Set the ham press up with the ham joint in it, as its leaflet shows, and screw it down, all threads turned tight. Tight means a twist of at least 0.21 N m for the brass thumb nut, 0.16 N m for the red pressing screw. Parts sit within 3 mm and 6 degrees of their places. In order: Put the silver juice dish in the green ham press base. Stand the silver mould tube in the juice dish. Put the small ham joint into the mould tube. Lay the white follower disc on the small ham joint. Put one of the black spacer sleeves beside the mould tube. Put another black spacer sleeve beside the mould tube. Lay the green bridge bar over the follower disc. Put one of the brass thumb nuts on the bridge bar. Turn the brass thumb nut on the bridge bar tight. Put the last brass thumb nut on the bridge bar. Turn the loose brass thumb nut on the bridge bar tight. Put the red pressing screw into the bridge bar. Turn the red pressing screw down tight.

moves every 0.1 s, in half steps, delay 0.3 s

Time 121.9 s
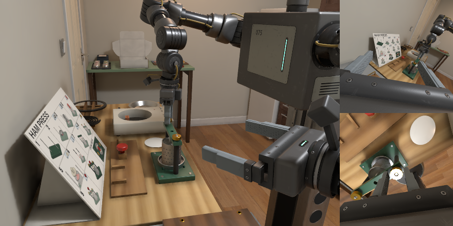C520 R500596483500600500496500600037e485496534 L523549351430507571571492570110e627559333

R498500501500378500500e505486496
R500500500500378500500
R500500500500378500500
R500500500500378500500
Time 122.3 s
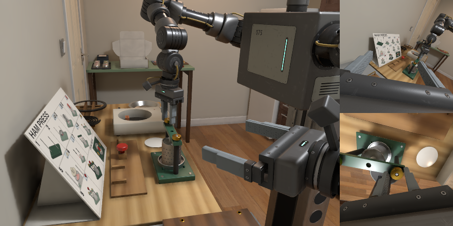C520 R500595483499600500425499566037e485495534 L523549351430507571571492570110e627559333

R500500500500378500500e506486492
R500500500502378499500
R501498502502378499500
R501500502500380500500
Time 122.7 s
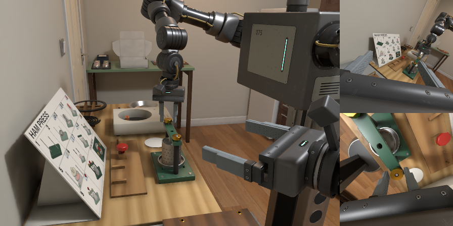C520 R500595483499600500400499502037e486494533 L523549351430507571571492570110e627559333

R501500502500380500500
R498500501500378500500e506486492
R500498500500384500500
R500500500500424500500
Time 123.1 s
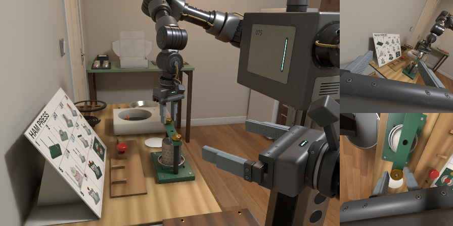C520 R500595483500600500437500423037e487491532 L523549351430507571571492570110e627559333

R502500499500466500500
R500500500
hold
hold
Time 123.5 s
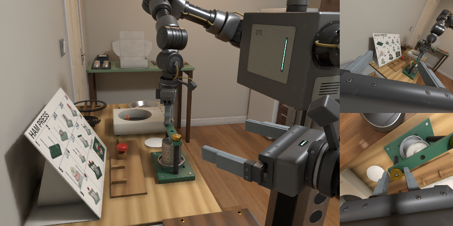C520 R500595483500600500495500400037e488489531 L523549351430507571571492570110e627559333

R500500500500502500484
hold
hold
hold
R500500500
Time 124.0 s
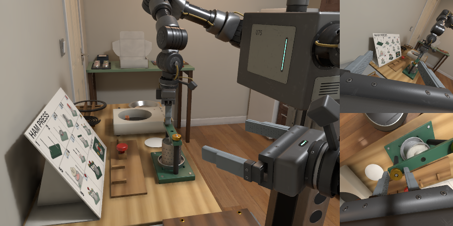C520 R500595483499600500496500400037e488489531 L523549351430507571571492570110e627559333

hold
R500500500500524500500
R500500500500566500500
R500500500500602500500
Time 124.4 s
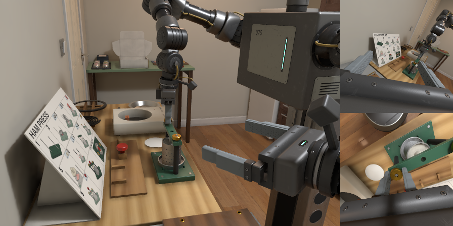C520 R500595483499600500496500400029e488489531 L523549351430507571571492570110e627559333

R500500500500618500500e495508507
R500500500498622501500
R500500500498624501500
R501500502498622501500e497510505
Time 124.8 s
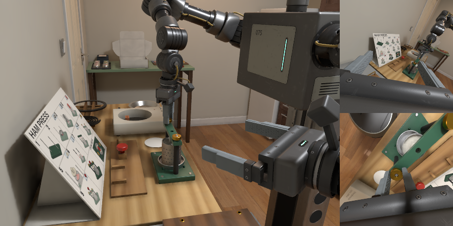C520 R500595483500600500444500417029e487491532 L523549351430507571571492570110e627559333

R501500502498622501500
R501500502500622500500
R501500502500622500500e495512504
R501500502498622501500
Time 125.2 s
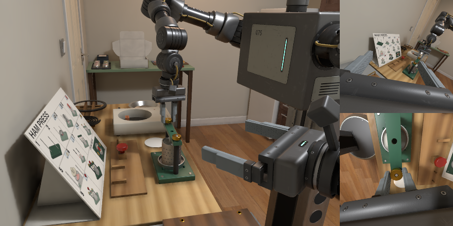C520 R500596483499600500401500483029e486493533 L523549351430507571571491570110e627559333

R501500502498624501500
R501500502500622500500e497506505
R503500500500622500500
R503500500500622500500
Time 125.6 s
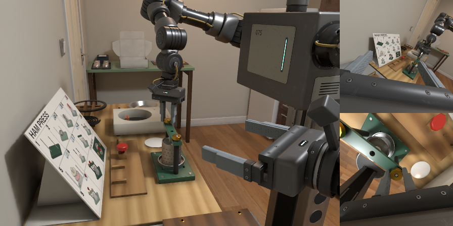C520 R499596483499600500420499560029e485495534 L523549351430507571571492570110e627559333

R503500500500622500500
R503500500499620498500e497510505
R503500500497622500500
R503500500498622501500
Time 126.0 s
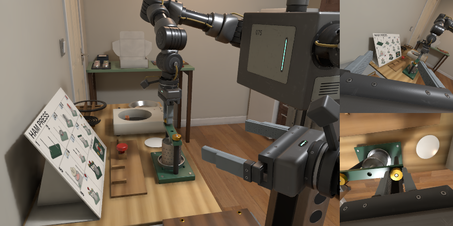C520 R499596483499600501488499599029e485497534 L523549351430507571571491570110e627559333

R503500500500622500500
R504500499499622498500e498512501
R504500499497624500500
R503500497497622500500
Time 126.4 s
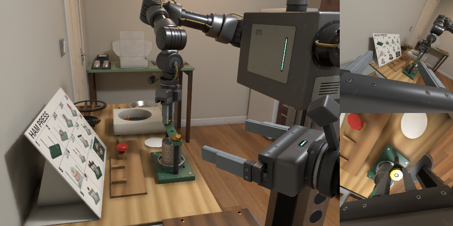C520 R499596483499600501563500578029e484499535 L523549351430507571571492570110e627559333

R502500499499622498500e498510504
R502500499499620498500
R502500499500624500500
R502500499500598500500
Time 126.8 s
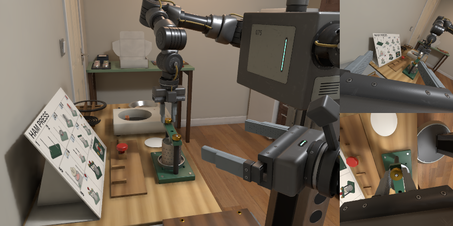C520 R500596483499600500600500508029e484501536 L523549351430507571571492570110e627559333

R502500499498556501500
hold
hold
hold
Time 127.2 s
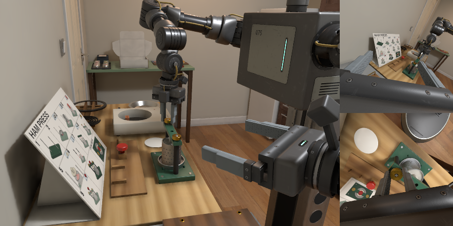C520 R500596483500600501586501449029e483503536 L523549351430507571571492570110e627559333

R502500499500500500510
R502500499500500500508
hold
hold
R498500501500474500500
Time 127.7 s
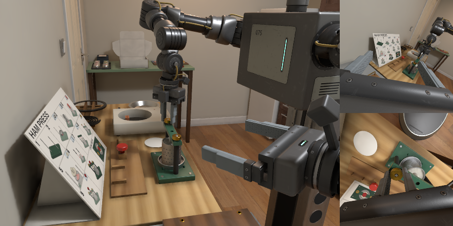C520 R500596483499600500584501446035e483503536 L523549351430507571571492570110e627559333

R498500501500432500500e503486497
R500500500500396500500
R500498500500382500500
R500500500500380500500
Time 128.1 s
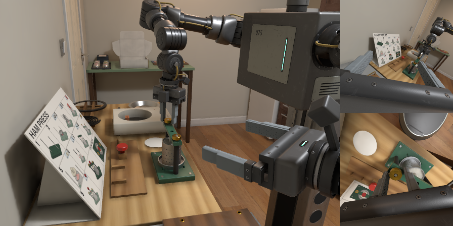C520 R500596483499600500586501449037e483503536 L523549351430507571571492570110e627559333

R498500501500378500500
R501500502500378500500e505484493
R500498500500378500500
R500498500501378502500
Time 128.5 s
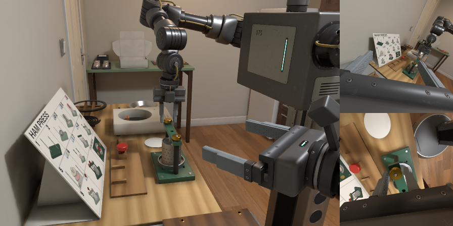C520 R500596483499600500596501529037e484501536 L523549351430507571571492570110e627559333

R500500500501378502500
R500500500500378500500
R500500500502378499500e503488495
R498500501500380500500
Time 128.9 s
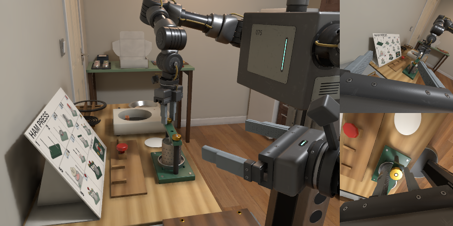C520 R500596483499600500545500589037e484498535 L523549351430507571571492570110e627559333

R501500502500378500500
R501500502500376500500e505486496
R500500500500378500500
R500500500500378500500
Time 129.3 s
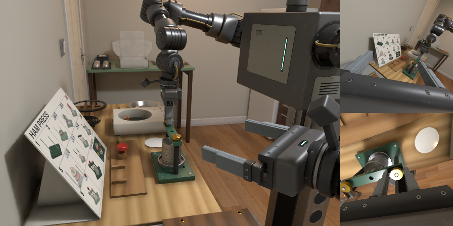C520 R500596483500600500467500594037e485497534 L523549351430507571571492570110e627559333

R500500500500380500500
R500500500500378500500e505486493
R500500500500378500500
R500498500500378500500
